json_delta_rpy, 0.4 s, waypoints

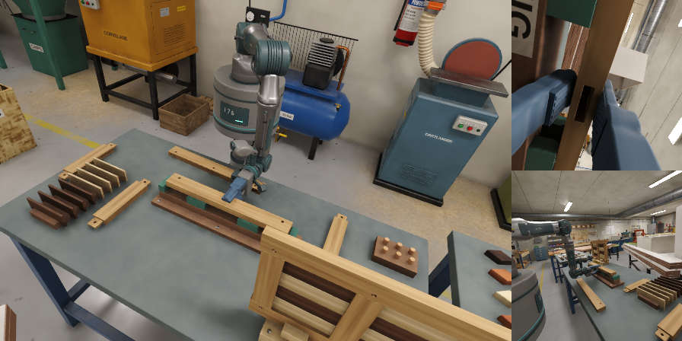R 659 225 861, 100 -5 0, 0 0 100, 22. Base. Camera 1276 507 1535, -74 -24 -63, -39 92 10

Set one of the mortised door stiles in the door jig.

{"arm": {"position": {"x": 5.0, "y": -0.5, "z": 18.1}, "rotation": {"roll": 0.7, "pitch": 2.4, "yaw": 1.0}, "grip": 0.14}, "base": {"forward": 0.0, "left": -0.2, "turn_left": 0.0}}
